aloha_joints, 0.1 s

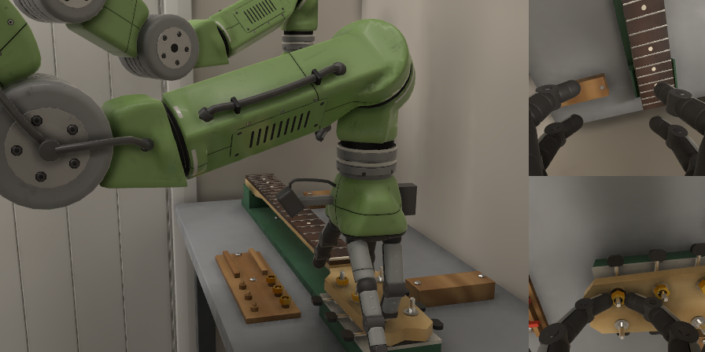R joints -12 -24 42 87 132 132 57, 397 -131 922, 0 0 -100, 5 100 0, 126, tips 18 -104 128, 18 103 128, -18 14 144, -18 -12 144. L joints 28 3 45 65 119 149 76, 482 412 1015, 0 0 -100, -97 26 0, 66, tips 19 41 146, 18 -41 146, -18 -41 146, -18 41 146. Torso joints 848. Base. Camera 159 -706 1222, 22 94 -24, 97 -23 0
[0.490, 0.058, 0.781, 1.137, 2.082, 2.594, 1.331, 0.52, 0.019, 0.041, 0.146, 0.018, -0.041, 0.146, -0.018, -0.041, 0.146, -0.018, 0.041, 0.146, -0.206, -0.417, 0.731, 1.513, 2.299, 2.304, 0.988, 1.00, 0.018, -0.104, 0.128, 0.018, 0.103, 0.128, -0.018, 0.014, 0.144, -0.018, -0.012, 0.144, 0.848, 0.000, 0.000, 0.000]

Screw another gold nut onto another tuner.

[0.490, 0.058, 0.781, 1.136, 2.081, 2.594, 1.331, 0.53, 0.019, 0.041, 0.146, 0.018, -0.042, 0.146, -0.018, -0.042, 0.146, -0.018, 0.042, 0.146, -0.229, -0.361, 0.649, 1.557, 2.276, 2.335, 1.487, 1.00, 0.018, -0.103, 0.128, 0.018, 0.104, 0.129, -0.018, 0.011, 0.143, -0.018, -0.005, 0.142, 0.847, 0.000, 0.000, 0.000]
